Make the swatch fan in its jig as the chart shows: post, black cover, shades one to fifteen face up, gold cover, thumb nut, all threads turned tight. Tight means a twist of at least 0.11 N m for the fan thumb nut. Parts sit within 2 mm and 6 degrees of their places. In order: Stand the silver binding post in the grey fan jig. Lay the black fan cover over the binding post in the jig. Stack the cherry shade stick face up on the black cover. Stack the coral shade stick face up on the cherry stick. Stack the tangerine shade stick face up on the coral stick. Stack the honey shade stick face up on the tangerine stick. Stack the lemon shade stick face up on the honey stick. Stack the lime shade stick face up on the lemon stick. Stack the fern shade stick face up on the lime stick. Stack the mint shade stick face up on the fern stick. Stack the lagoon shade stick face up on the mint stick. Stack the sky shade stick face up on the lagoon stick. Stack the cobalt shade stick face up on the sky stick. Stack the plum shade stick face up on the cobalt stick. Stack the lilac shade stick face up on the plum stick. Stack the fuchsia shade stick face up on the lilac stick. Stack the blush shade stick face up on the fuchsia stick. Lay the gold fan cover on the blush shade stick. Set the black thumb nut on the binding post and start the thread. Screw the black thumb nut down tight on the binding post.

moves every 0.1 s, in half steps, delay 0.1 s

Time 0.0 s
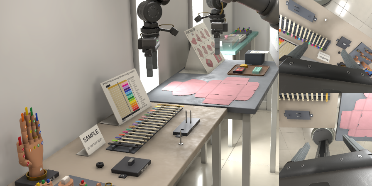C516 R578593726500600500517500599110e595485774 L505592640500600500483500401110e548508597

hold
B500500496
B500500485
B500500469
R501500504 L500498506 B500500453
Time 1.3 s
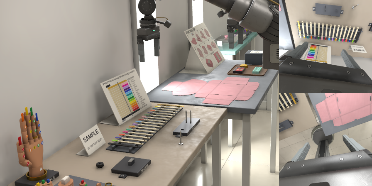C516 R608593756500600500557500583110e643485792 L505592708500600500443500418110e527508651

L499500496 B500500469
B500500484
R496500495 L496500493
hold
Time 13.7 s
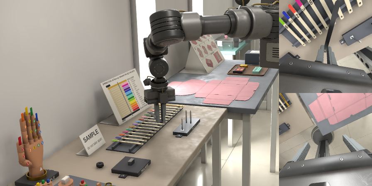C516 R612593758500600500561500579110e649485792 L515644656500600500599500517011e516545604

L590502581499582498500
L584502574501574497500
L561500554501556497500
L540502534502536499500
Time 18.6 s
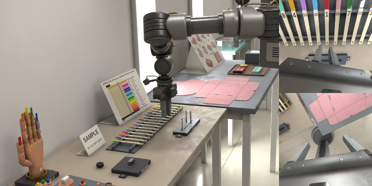C516 R612593758500600500561500579110e649484793 L517654693500600499553500585021e512555642

L495532506501482502500
L500520500
hold
hold
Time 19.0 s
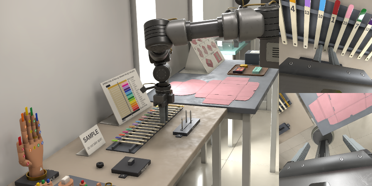C516 R612593758500600500561500579110e649484793 L516660695500600500541501591021e512559644

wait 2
L500498500500500500479
hold
L500500500
hold
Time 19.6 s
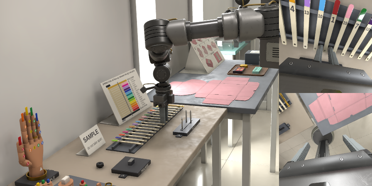C516 R612593758500600500561500579110e649484793 L516660695500600500541501591012e512559644

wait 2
L500498500
L501486497500506500500
L503470497500518500500
L511456488500542500500
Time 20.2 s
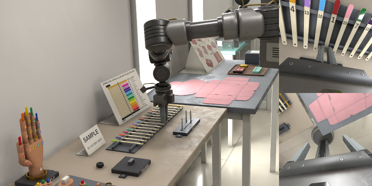C516 R612593758500600500561500579110e649484793 L516658695499600500544501590011e512557643

L518452478499566498500
L524454469499578498500e498456473
L529458464499582498500e499456471
L531464459500582500500
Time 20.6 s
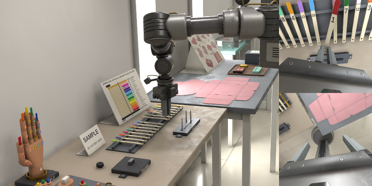C516 R612593758500600500561500579110e649485792 L520649690500600500579500561011e511548638

L534472456500584500500
L538482453499584498500
L539492450499582498500
L536498453499578498500
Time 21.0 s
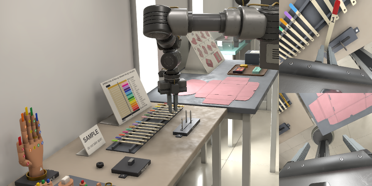C516 R613593758500600500561500579110e650485792 L527644681500600500600500507011e511545630

L533502458500572500500e501496470
L525502467500556500500e502498480
L518500478500536500500e501496489
L510504491500516500500e499500498
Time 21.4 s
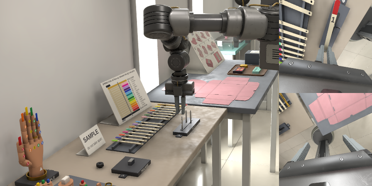C516 R612593758500600500561500579110e650485792 L533644673500600500593500463011e512544625

L503512497500506500500e499506504
L500512500e500512500
Le500502500
hold
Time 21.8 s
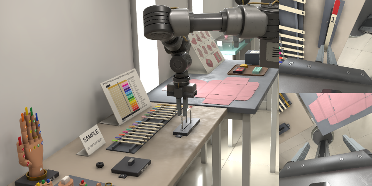C516 R612593758500600500561500579110e649485792 L533646672500600500591500459011e512546625

hold
hold
hold
L500502500
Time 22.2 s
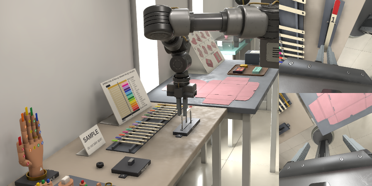C516 R612593758500600500561500579110e649484793 L534646672500600500591500459011e512545625

L500504500
L502508499
L500510500
L500508500
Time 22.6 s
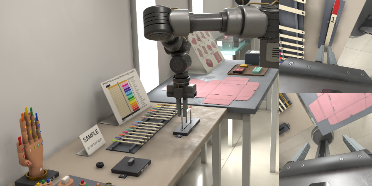C516 R612593758500600500561500579110e649484793 L534647672500600500591500459011e511546626

L500504500
hold
hold
L500512500
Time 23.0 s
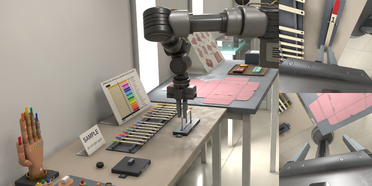C516 R612593758500600500561500579110e649484793 L534648673500600500591500459011e511547626

L500528500
L500546500
L500554500
L500546500
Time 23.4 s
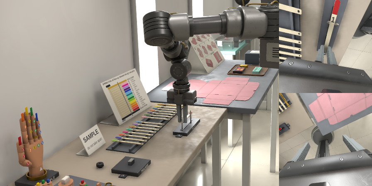C516 R612593758500600500561500579110e649484793 L534656672500600500591500459011e511553627

L502530499500500500510
L502514499
hold
hold
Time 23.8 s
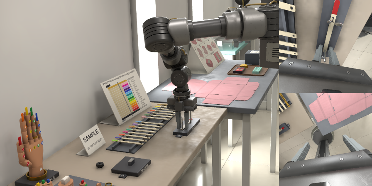C516 R612593758500600500561500579110e649484793 L534660672500600500591500459021e511556628

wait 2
L500476500500494500500
L500450500500486500500
L500426500500466500500
L495424497500448500500
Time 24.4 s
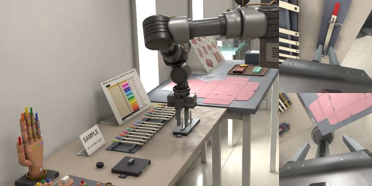C516 R612593758500600500561500579110e649484793 L534653672500600500594500465021e511550626

L475446487500438500500e505456469
L449478472500438500500e508478451
L427496460500430500500
L417500455500424500500
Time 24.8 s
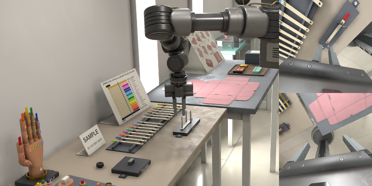C516 R613593758500600500561500579110e650485792 L527644669500600500600500507021e513545616

L414506453500420500500
L416516453498420501500
L421530455498420501500
L424542457498422501500
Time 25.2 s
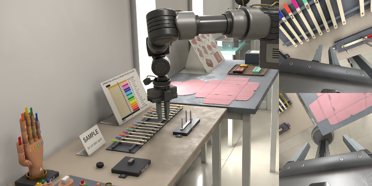C516 R612593758500600500561500579110e650485792 L510646659501600500581500559021e515548607

L432550463501426502500e502526487
L444550469501436502500e499522498
L467544481501462502500e497522505
L487534493
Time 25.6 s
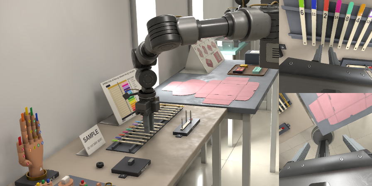C516 R612593758500600500561500579110e649485792 L497656652501600500544500590021e515553606

L498520501
hold
L500500500
L500498500500500500500
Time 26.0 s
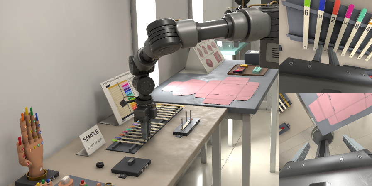C516 R612593758500600500561500579110e649485792 L496660652500600500542500591021e515555606

hold
L500500500500500500479
hold
hold
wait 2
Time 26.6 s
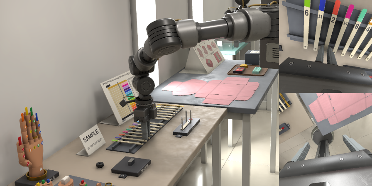C516 R612593758500600500561500579110e649485792 L496660652500600500542500591011e515555606

hold
L503490501500502500500
L505472503500506500500
L516456510500526500500
L536450520500554500500
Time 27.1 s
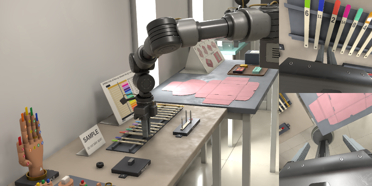C516 R612593758500600500561500579110e649485792 L497655653500600500548500588011e515552605

L555450529500574500500
L563454535500582500500
L568464537499584498500e494472523
L571474539499584498500e492474534
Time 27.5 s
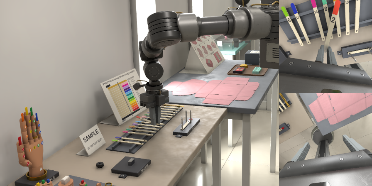C516 R613593758500600500561500579110e649485792 L509646659500600500587500550011e515547607

L573482540499584498500
L576490541500584500500
L576500541500582500500
L571502539500576500500
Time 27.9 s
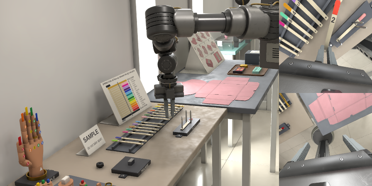C516 R612593758500600500561500579110e649485792 L524644667500600500600500493011e513544616

L558502532499564498500
L541500523499546498500
L523504514502526499500
L510508505502510499500
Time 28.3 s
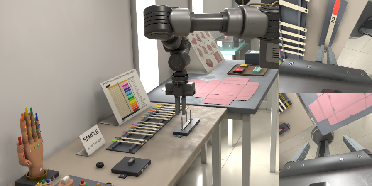C516 R612593758500600500561500579110e649485792 L533644672500600500591500460011e512545625

L502510499e500500508
Le500494508
hold
hold
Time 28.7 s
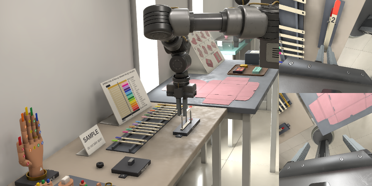C516 R612593758500600500561500579110e649484793 L533646672500600500591500459011e512545625

hold
L500500500500500500500
hold
hold
L503504501
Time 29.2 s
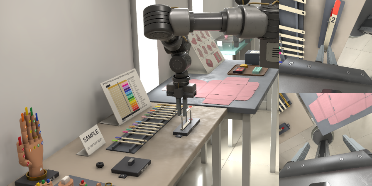C516 R612593758500600500561500579110e649484793 L533646672500600500591500459011e512545626

L503506501
L500510500
L500510500
L500506500
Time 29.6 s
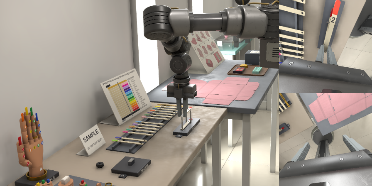C516 R612593758500600500561500579110e649484793 L534647673500600500591500459011e511546626

hold
hold
L500512500
L500526500
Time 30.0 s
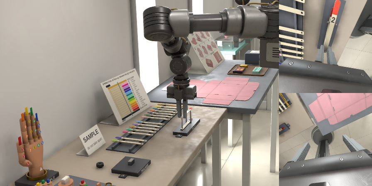C516 R613593758500600500561500579110e649484793 L534648673500600500591500459011e511547626

L499542498
L500548500
L500544500
L502530499500500500510
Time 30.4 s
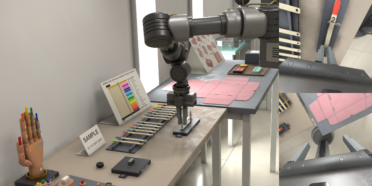C516 R612593758500600500561500579110e649484793 L534657673500600500591500459011e511553628

L500514500
hold
hold
hold
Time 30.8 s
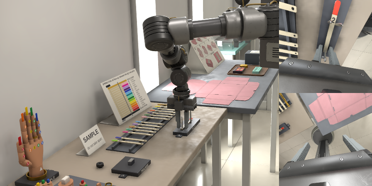C516 R612593758500600500561500579110e649484793 L534659673500600500591500459021e511555628

hold
L502476499500494500500
L502452499500486500500
L500430500500466500500
L500428506500448500500
